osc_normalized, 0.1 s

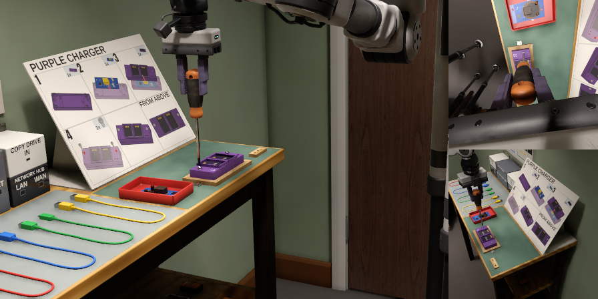R 631 52 202, 1 -1 -100, 97 -24 1, 32. Camera 292 1515 518, 18 -94 -29, -98 -18 -5

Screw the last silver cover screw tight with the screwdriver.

[0.000, 0.000, -0.026, 0.000, 0.000, 0.000, 0.60]
